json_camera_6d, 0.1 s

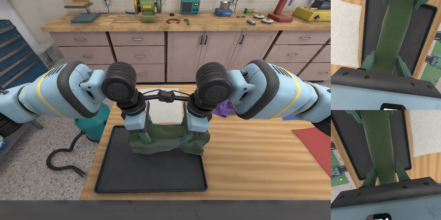R 66 74 437, -18 64 75, 1 -76 65, 48. L -59 72 442, 21 65 73, -2 75 -66, 55. Base. Head 0 49. Camera 1358, 0 -66 -75
{"right": {"position": [0.066, 0.074, 0.437], "rotation": [-0.983, -0.129, -0.132, 0.012, -0.759, 0.651], "gripper": 0.048}, "left": {"position": [-0.059, 0.072, 0.442], "rotation": [0.978, -0.126, -0.167, -0.017, 0.747, -0.665], "gripper": 0.055}, "base": [0.000, 0.000, 0.000], "head": [-0.001, 0.849]}

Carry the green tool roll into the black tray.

{"right": {"position": [0.065, 0.075, 0.436], "rotation": [-0.982, -0.125, -0.140, 0.003, -0.757, 0.654], "gripper": 0.043}, "left": {"position": [-0.058, 0.071, 0.442], "rotation": [0.978, -0.134, -0.162, -0.008, 0.749, -0.663], "gripper": 0.050}, "base": [0.001, 0.004, 0.000], "head": [-0.001, 0.849]}
